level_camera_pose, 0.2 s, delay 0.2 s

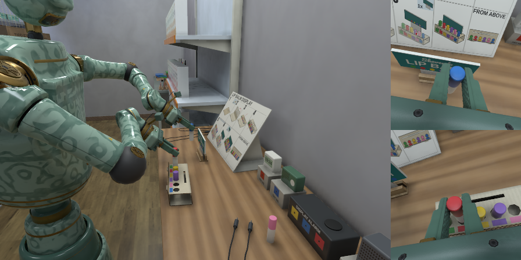R -79 376 817, 77 63 8, 10 0 -99, 19. L -20 339 1000, 79 60 9, 11 0 -99, 19. Base. Camera 506, 0 33 94, 100 1 0
R480594454577563508510500401019 L495585500579560509511500401019 B500500500

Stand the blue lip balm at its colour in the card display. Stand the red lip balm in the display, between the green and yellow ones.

R480596454577563508510500401015 L495585500579560509511500401015
